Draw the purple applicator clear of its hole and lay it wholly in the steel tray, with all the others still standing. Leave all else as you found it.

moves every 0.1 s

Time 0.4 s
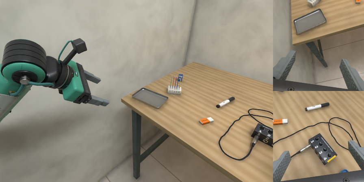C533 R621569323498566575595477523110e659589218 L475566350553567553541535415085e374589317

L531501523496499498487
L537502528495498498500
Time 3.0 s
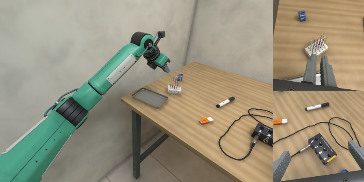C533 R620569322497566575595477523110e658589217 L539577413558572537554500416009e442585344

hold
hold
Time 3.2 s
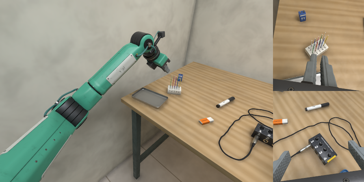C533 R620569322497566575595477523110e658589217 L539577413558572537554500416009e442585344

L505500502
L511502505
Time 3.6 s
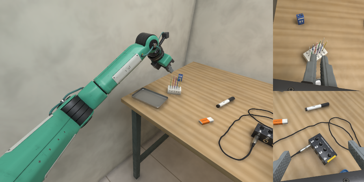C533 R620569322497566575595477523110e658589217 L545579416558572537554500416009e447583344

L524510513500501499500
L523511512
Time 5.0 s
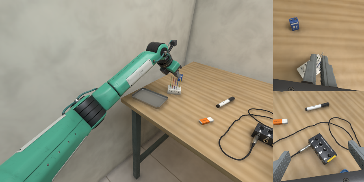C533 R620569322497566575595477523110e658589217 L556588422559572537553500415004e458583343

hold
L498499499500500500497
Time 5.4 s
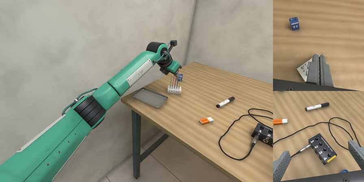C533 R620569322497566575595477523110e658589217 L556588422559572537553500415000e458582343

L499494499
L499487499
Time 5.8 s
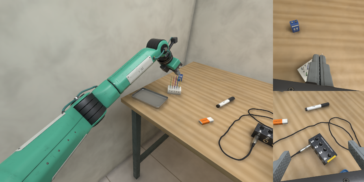C533 R620569322497566575595477523110e658589217 L556584422559572536552500415000e459580343

L496474497500507499500e506488500
L490468492501511498500
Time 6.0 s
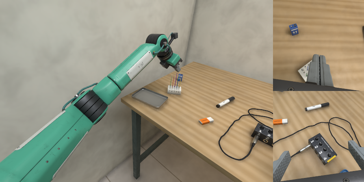C533 R620569322497566575595477523110e658589217 L555579421561572533548500412000e460577343

L481472485502514495500
L471486477503516493500
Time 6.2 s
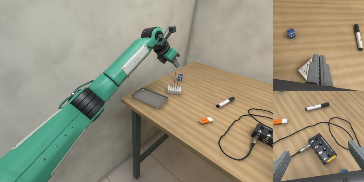C533 R620569323497566575595477523110e658589217 L552572418566569528539500408000e456577344

L465503474503516492500
L465514474503516491500
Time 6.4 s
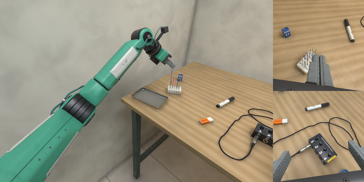C533 R620569322497566575595477523110e658589217 L545573413573565521528500404000e447584344

L471523477502516490500
L478529482501516491500
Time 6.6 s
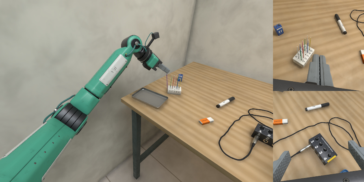C533 R620569323497566575595477523110e658589217 L538577408580559513516500401000e439593342

L485529487500513493500
L492523493500508496500
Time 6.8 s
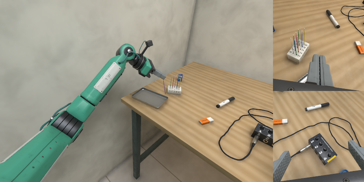C533 R620569323497566575595477523110e658589217 L535584405584554505506500400000e436599340

L497513497500504498500
L499505498500502499500
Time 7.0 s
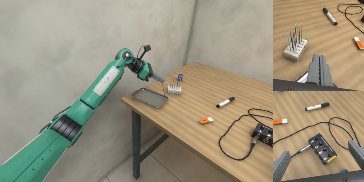C533 R620569323497566575595477523110e658589217 L534587405585553502503500400000e435601339

hold
hold
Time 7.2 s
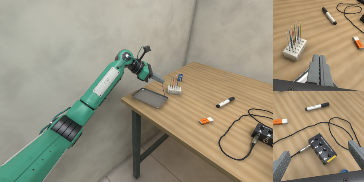C533 R620569323497566575595477523110e658589217 L534588404585553502502500400000e435602339

L494502500
L488505499
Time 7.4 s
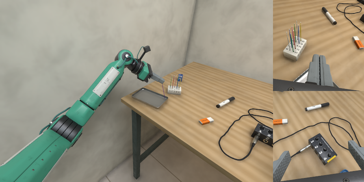C533 R620569323497566575595477523110e658589217 L534588404585553502502500400000e435602339

L483506499500500502500
L481507499500500505500
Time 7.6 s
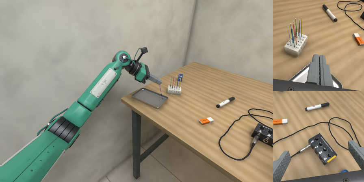C533 R620569323497566575595477523110e658589217 L530590405584554502502500400000e432603338

L478510499499500507500e490500499
L474516499499500509500e488501498
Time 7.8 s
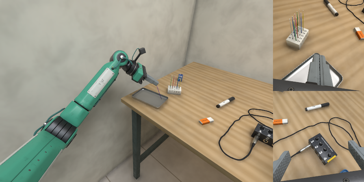C533 R620569323497566575595477523110e658589217 L526591405582558502502500400000e430602338

L474523499500500510500
L477527499500500510500
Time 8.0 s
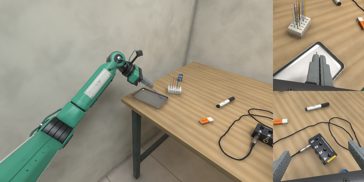C533 R620569323497566575595477523110e658589217 L520596405577564502503500400001e426603337

L482527499499500510500
L486527500499500510500
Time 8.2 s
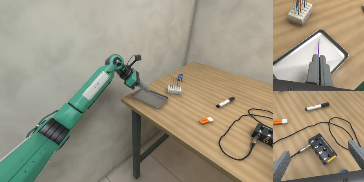C533 R620569323497566575595477523110e658589217 L516602404572569502503500400001e424603337

L491523500500500508500
L495517499500500506500
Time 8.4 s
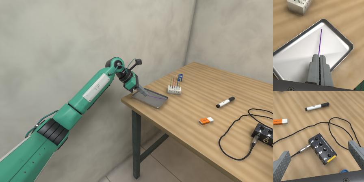C533 R620569323497566575595477523110e658589217 L514608405568574501503500400001e423604336

L497512499500500504500
L498508499
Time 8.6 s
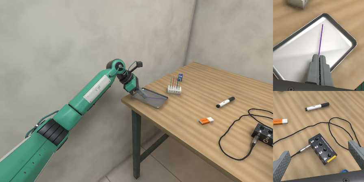C533 R620569323497566575595477523110e658589217 L514611405565576501503500400000e423604336

L499504500500500501500
hold
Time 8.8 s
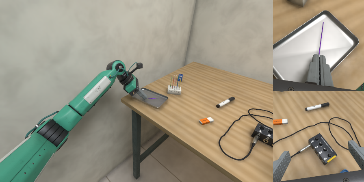C533 R620569323497566575595477523110e658589217 L513612405565576501503500400000e423604336

L499499499
hold
L499499499500500500514
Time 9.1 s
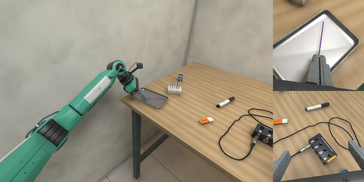C533 R620569323497566575595477523110e658589217 L513612405564576501503500400000e423604336

hold
hold
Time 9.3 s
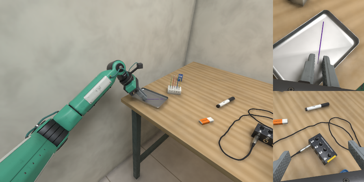C533 R620569323497566575595477523110e658589217 L513612405564577501502499400015e423604336

hold
L499497499
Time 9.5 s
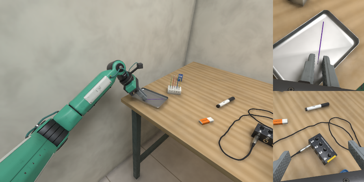C533 R620569323497566575595477523110e658589217 L513612405564577501502499400015e423604336

L499490499
L499480499500500500540
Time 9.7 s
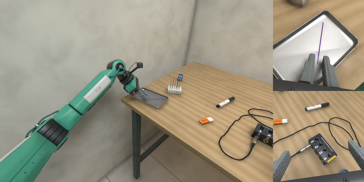C533 R620569323497566575595477523110e658589217 L513611404564577501502499400015e423603336

L498468499500500500540
L497459499501500500531e506482508
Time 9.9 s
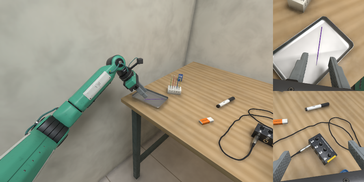C533 R620569323497566575595477523110e658589217 L513604404564577501503499400050e423600338

L497457499
L497461499
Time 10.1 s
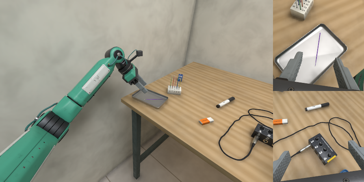C533 R620569323497566575595477523110e658589217 L513597405564577502503500400060e424596340

L497471499
L498481499
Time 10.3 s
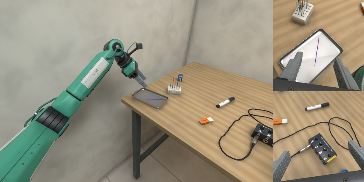C533 R620569323497566575595477523110e658589217 L512588405564577502503500400060e424592341

L499490499
hold
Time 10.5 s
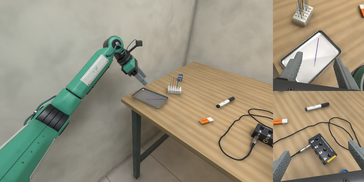C533 R620569323497566575595477523110e658589217 L512586404564577502503500400060e425591341

hold
hold
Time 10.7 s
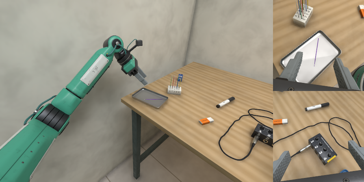C533 R620569323497566575595477523110e658589217 L512586404564577502503500400060e425591341

hold
hold
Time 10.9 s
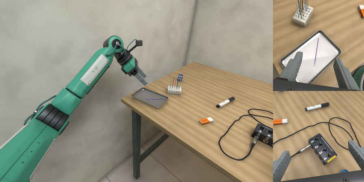C533 R620569323497566575595477523110e658589217 L512586404564577502503500400060e425591341

hold
hold
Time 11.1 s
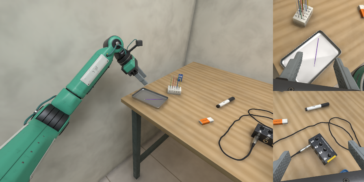C533 R620569323497566575595477523110e658589217 L512586404564577502503500400060e425591341

hold
hold
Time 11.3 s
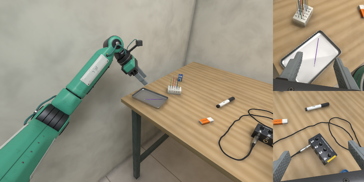C533 R620569323497566575595477523110e658589217 L512586404564577502503500400060e425591341

done
